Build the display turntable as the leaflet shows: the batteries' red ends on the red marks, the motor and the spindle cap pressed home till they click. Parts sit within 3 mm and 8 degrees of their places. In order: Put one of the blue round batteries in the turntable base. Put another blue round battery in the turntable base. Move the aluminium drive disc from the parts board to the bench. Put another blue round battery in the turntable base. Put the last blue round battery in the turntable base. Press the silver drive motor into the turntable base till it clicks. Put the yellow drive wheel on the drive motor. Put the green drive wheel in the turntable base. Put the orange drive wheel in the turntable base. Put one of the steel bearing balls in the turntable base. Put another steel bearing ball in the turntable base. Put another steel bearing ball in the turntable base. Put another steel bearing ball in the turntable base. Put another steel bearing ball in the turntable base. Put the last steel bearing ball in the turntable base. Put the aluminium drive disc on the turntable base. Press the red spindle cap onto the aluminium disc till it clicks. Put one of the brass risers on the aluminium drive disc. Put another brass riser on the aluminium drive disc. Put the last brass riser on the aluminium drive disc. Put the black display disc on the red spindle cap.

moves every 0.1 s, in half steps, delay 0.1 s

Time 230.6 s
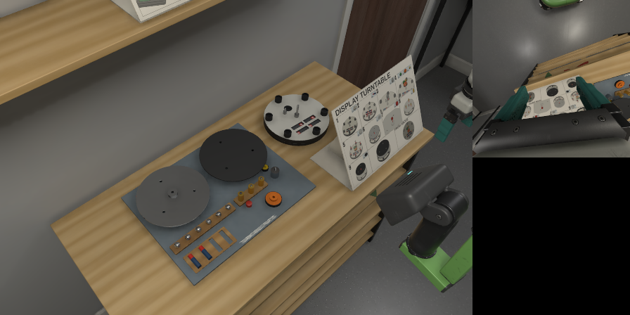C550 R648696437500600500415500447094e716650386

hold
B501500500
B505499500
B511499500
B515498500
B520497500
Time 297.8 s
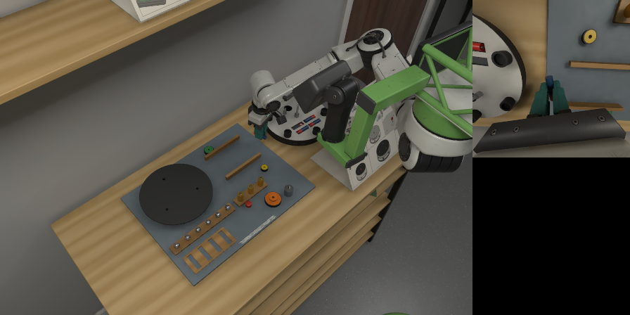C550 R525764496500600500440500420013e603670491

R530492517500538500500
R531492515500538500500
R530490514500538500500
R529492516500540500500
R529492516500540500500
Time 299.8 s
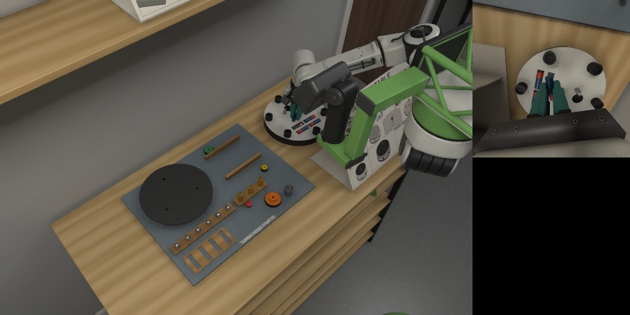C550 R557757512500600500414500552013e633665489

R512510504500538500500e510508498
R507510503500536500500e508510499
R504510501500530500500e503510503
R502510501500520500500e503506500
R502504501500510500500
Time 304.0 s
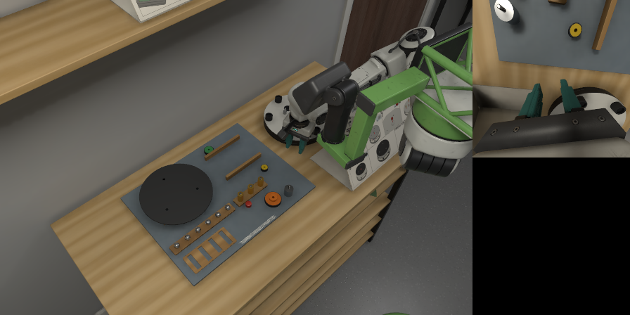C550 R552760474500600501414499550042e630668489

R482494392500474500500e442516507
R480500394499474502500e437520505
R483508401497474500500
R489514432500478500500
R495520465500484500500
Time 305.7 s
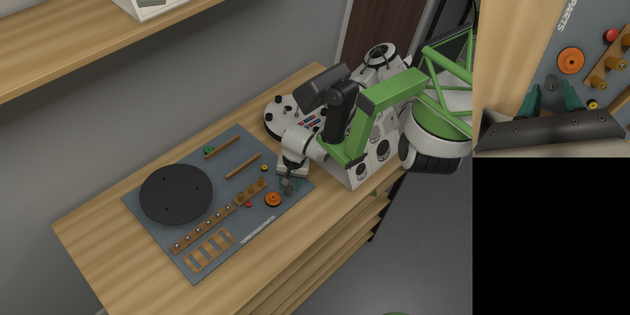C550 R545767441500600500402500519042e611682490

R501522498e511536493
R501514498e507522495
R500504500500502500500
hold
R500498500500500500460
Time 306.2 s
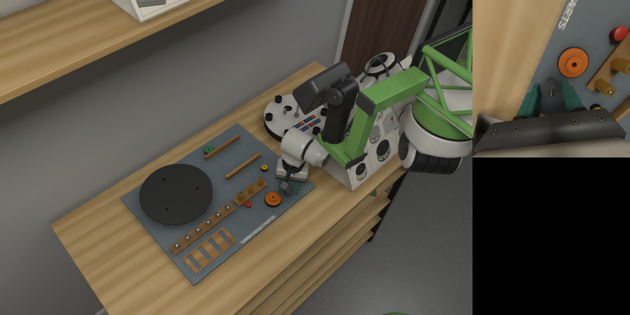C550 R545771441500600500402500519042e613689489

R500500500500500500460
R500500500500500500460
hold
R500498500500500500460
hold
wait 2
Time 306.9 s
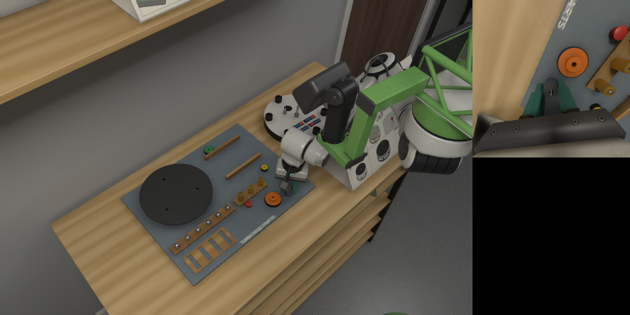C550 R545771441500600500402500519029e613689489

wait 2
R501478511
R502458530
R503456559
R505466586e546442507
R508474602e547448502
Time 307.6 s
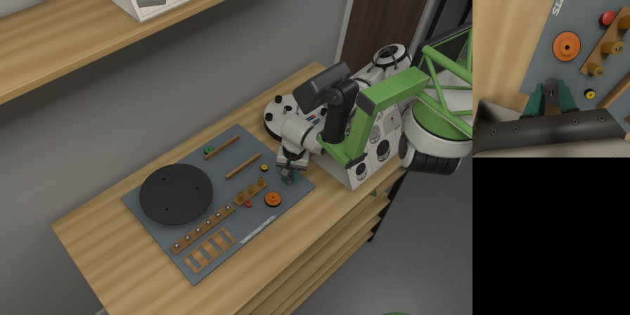C550 R546764450500600500402500519029e617682490

R507480606e544454500
R507482606e535462498
R507482606e528470497
R505482605e520474498
R505484605e513478500
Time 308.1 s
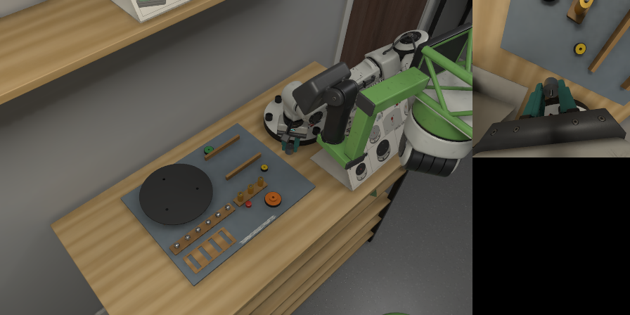C550 R548759479500600500402500520029e628671490

R508484604
R510484606
R507482606e497488500
R505482605e490488502
R505482605e480494502
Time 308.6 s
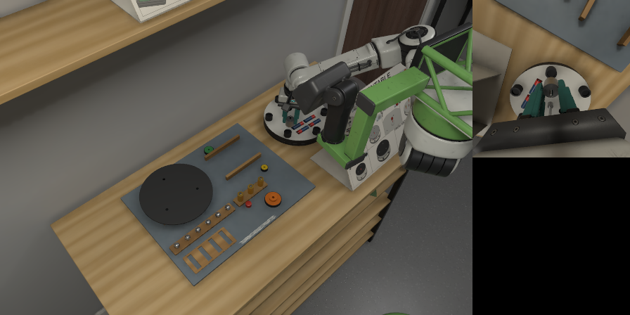C550 R550755508500600500402500519029e630666490

R508486604e476498504
R506494603
R504498596
R505518566
R502528535
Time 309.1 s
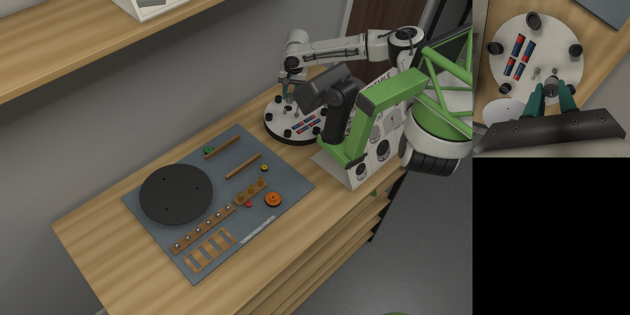C550 R552753535500600500402500520029e623668491

R500522513
R500508503
hold
hold
hold
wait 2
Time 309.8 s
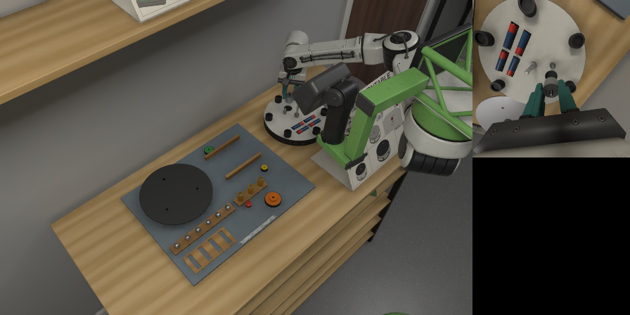C550 R552757538500600500402500520029e620672491

R500514500
R500530500e493512499
R498538499
R498534499
R500526497
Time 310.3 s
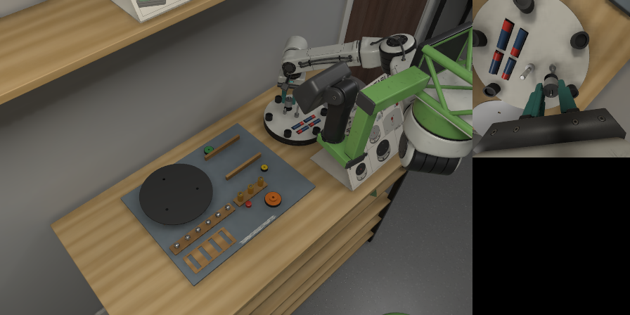C550 R552763537500600500402500520029e619674491

R500514500
R500508500
R500510500
R500516500
R500522500
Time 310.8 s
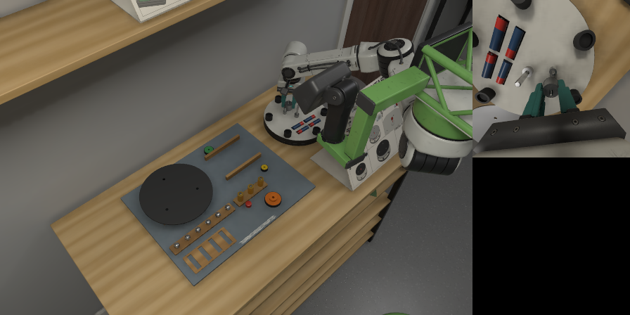C550 R552767537500600500402500519029e618677491

R500522500
R501520498
hold
R501516498
hold
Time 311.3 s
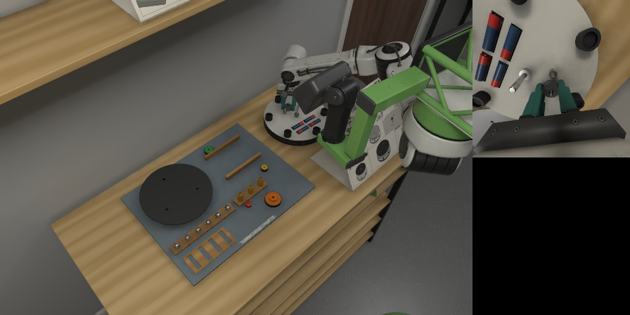C550 R552770538500600500402500519029e617680490

hold
R501504498
R501496498
R501494498
Re499490502
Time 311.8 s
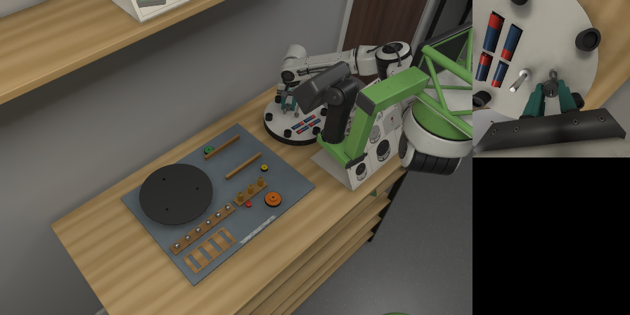C550 R552770537500600500402500519029e617680490

hold
hold
hold
R500488500
R500480500
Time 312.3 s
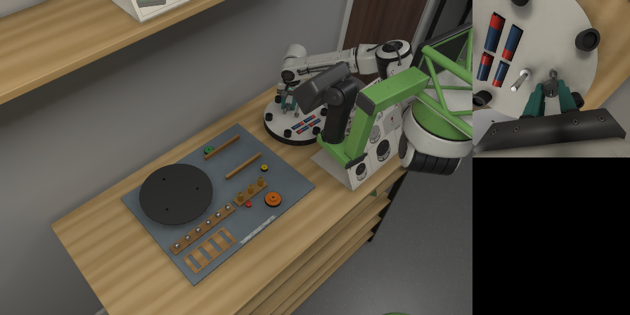C550 R552770537500600500402500519029e617679491

R500476500
R501480498
R500488500
hold
R498498499
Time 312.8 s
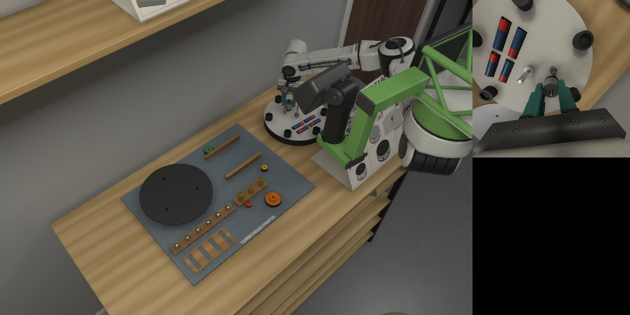C550 R552765537500600500402500520029e618676491

hold
hold
R500504500
R500508500
R500510500
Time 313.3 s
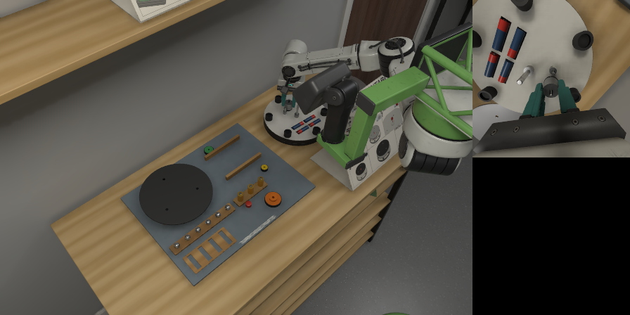C550 R552766537500600500402500520029e618677491

R500512500
R500520500
R500526500
R501526498
R501522498
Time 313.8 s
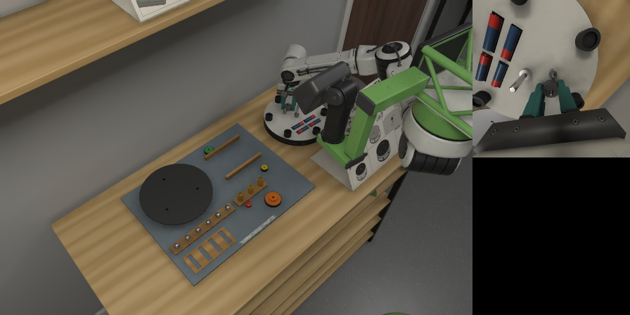C550 R552770537500600500402500519029e617680490

R501522498
hold
hold
R501508498e499498502
R501496498e500490503
R501494498
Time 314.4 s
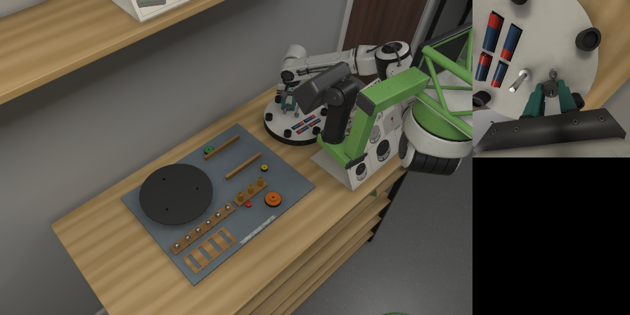C550 R552770537500600500402500519029e617680490

hold
hold
hold
R500488500
R500478500
R500474500
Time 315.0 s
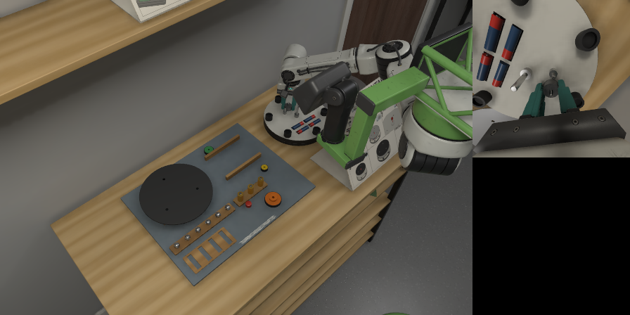C550 R552769537500600500402500519029e617679491

R501480498
R500488500
hold
R498498499
hold
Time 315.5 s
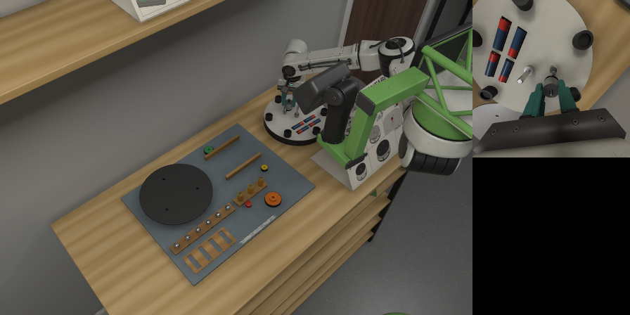C550 R552765537500600500402500520029e618676491

R500498500
R500490500
R500480500
R500478500
R500484500
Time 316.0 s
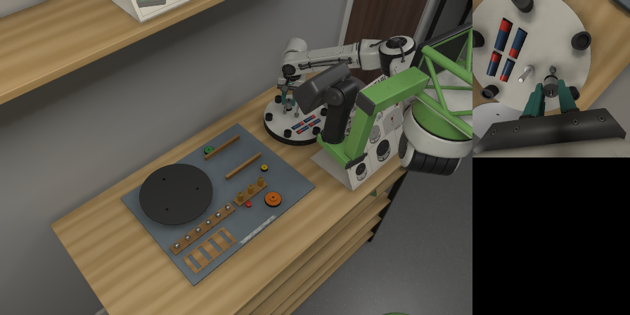C550 R552763537500600500402500520029e619675491

R500502500
R500520500
R500524500e493508499
R500518500
R500512500
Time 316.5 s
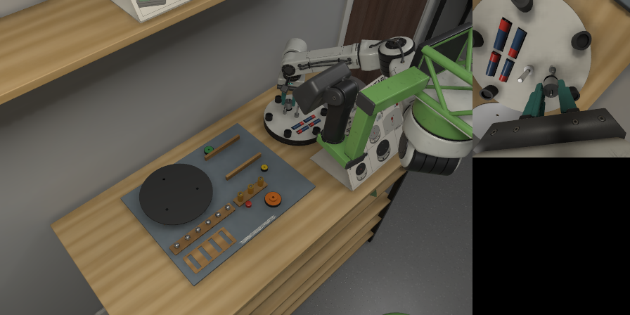C550 R552765537500600500402500519029e618676491

R501512498
R500514500
R500520500
R498520499
R501516498
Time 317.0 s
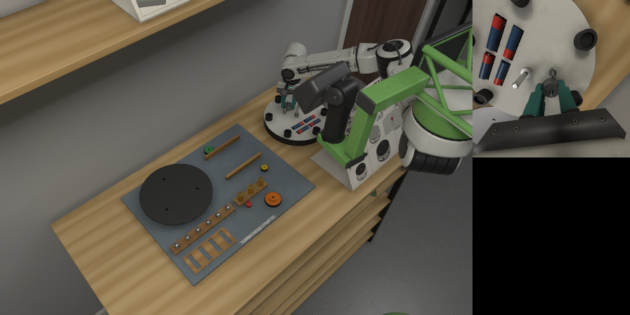C550 R552769538500600500402500519029e617679491

R500514500
R500518500
R501520498
hold
hold
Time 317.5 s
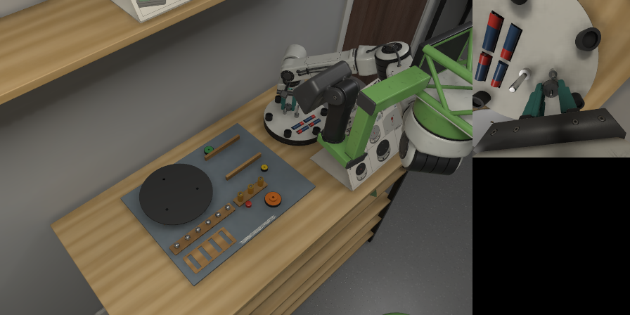C550 R552770538500600500402500519029e617680490

hold
hold
R500506497
R500496497
R500494497
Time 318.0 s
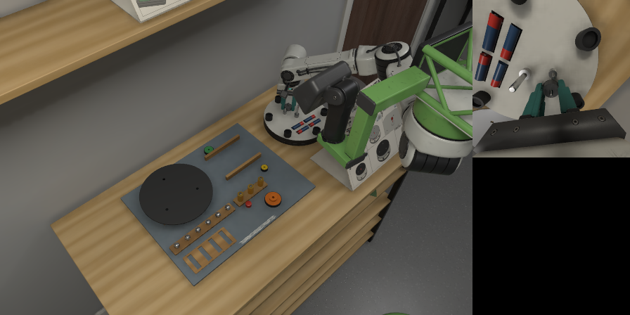C550 R552770538500600500402500519029e617680490

R500494500
hold
hold
hold
R500480500
R500462500e509472502
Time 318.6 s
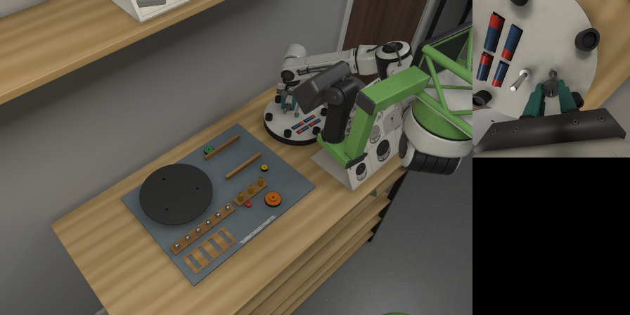C550 R552770537500600500402500519029e617680490

R501452498e507462503
R501450498
R500454500
R500468500
R500496500
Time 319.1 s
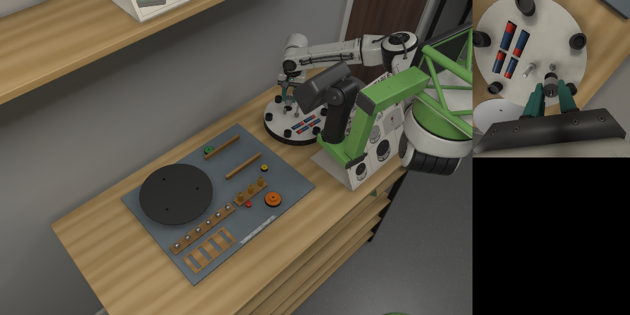C550 R552758537500600500402500520029e620672491

R500526500
R500542500
R500538500
R501528498
R500516500
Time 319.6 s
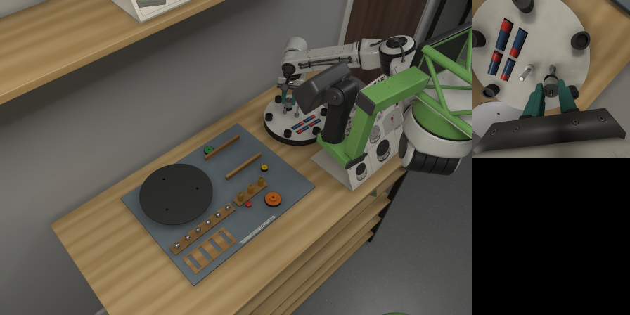C550 R552764537500600500402500520029e619676491

R500510500
R500510500
R500516500e496502499
R500520500
R500516500
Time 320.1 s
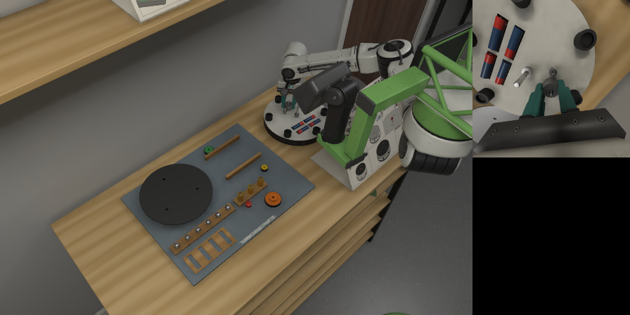C550 R552768537500600500402500520029e618678491

R501514498
R500512500
R501518498
R501524498
R501526498
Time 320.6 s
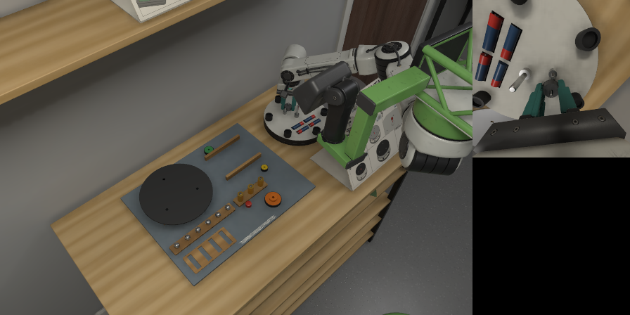C550 R552770538500600500402500519029e617680490

R501528498
hold
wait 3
R501518498
R501510498
R501504498
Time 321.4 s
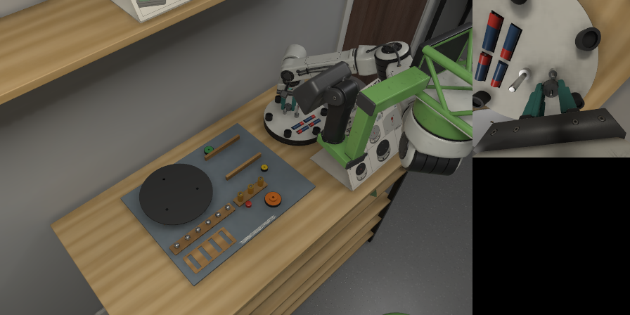C550 R552770538500600500402500519029e617680490

R501500498
R501498498
R501496498
hold
hold
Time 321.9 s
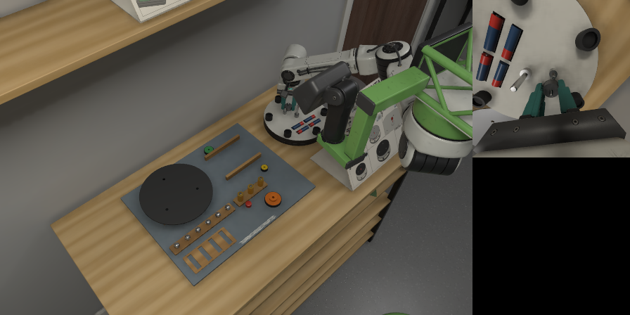C550 R552770537500600500402500519029e617680490

hold
hold
hold
R500500500
R500502500500500500510
R498502499500500500507
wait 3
R502494501
R502492501
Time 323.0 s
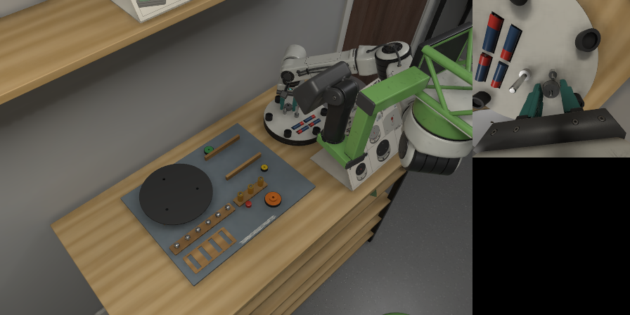C550 R552770537500600500402500519036e617680490

R500494500
hold
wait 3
R501498498500500500464
hold
R500500500
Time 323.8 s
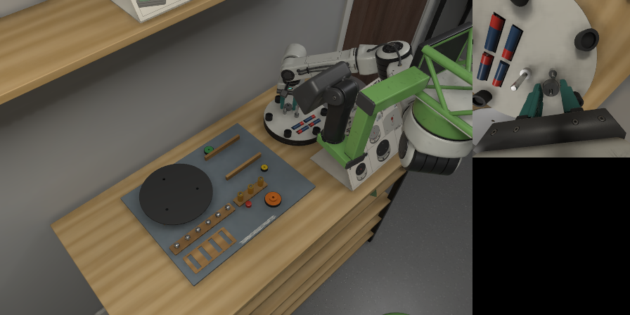C550 R552769537500600500402500520036e618679490

hold
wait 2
R500502500
R500508500
R500512500
R500518500
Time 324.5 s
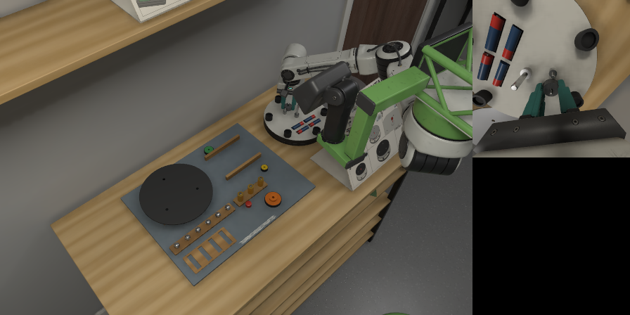C550 R552769537500600500402500519029e617680490

R501520498
hold
hold
hold
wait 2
R500508500e497498500
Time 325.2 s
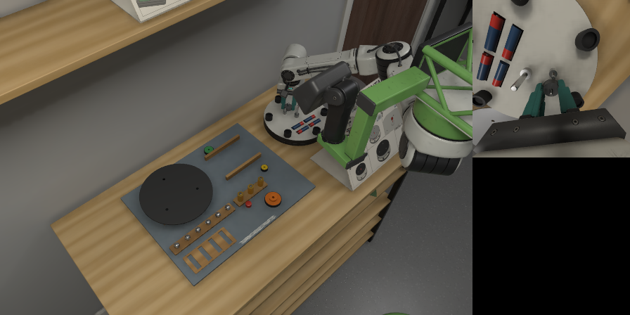C550 R552770537500600500402500519029e617680490

R500502500e500494500
R500498500e500494500
R500496500
hold
R500494500
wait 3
R500494500500500500511
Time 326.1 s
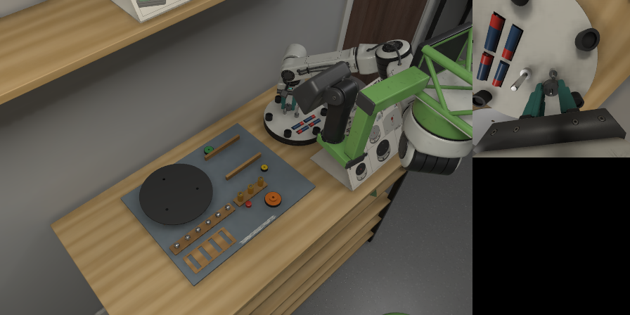C550 R552770537500600500402500519029e617679491

hold
hold
hold
hold
hold
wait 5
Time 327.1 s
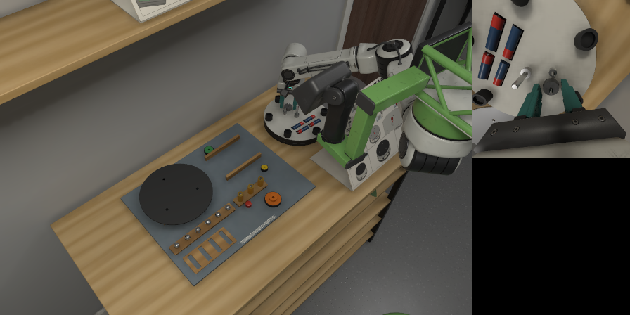C550 R552769538500600500402500519040e617678491

hold
R501476498
R498450496
R494428482
R486424463e520448501
R478448435e518456500
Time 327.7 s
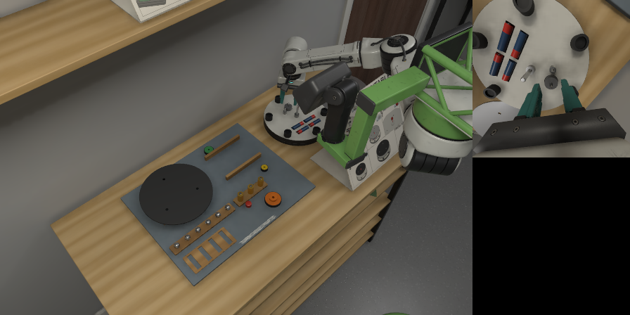C550 R552760536500600500402500519040e620673491

R469478411
R465502400e500490500
R467514398e492496501
R464516399
R464516399
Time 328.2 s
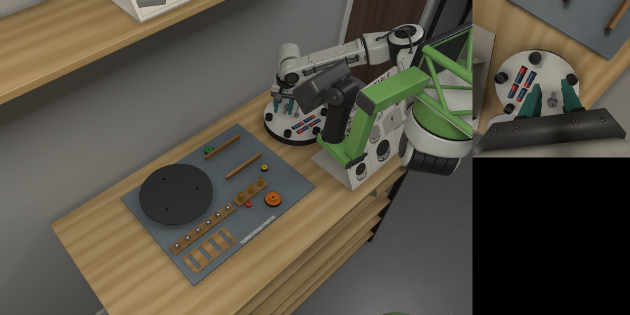C550 R544754513500600501402500519040e622666491

R464518399
R467518398e468510502
R465518397
R465518400
R466526403
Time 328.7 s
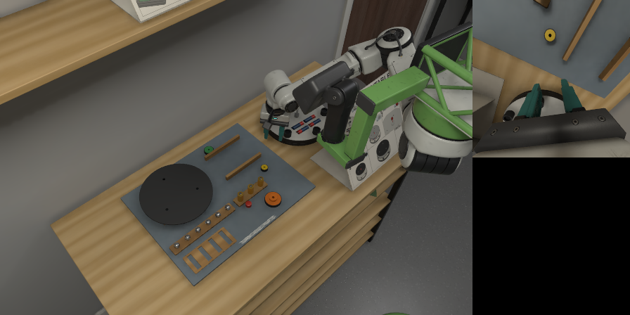C550 R534759486500600501402500519040e614670491

R468534412e451532497
R479540440
R491538470
R498524490
R498508496
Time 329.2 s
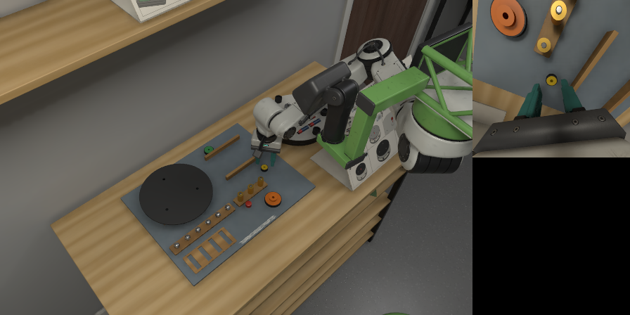C550 R527768467500600500402500519040e604679491

hold
hold
hold
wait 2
R500512500
R500524500
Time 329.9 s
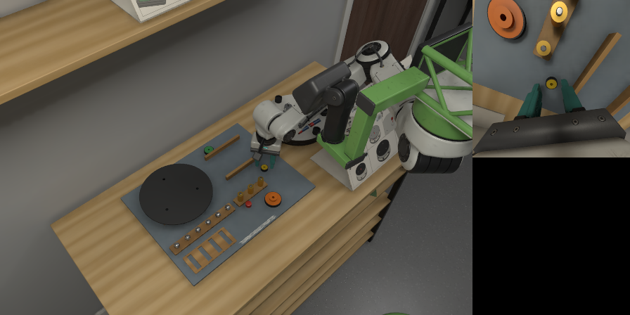C550 R527769467500600500402500519040e603680490

R500528500
R500524500
R500514500
hold
hold
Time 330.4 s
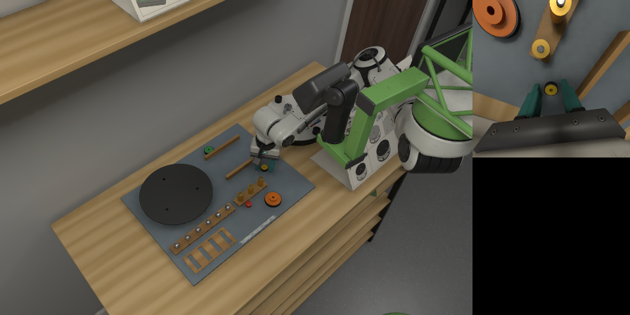C550 R527775467500600500402500519040e603684490

R500498500500500500460
hold
hold
hold
R501500498
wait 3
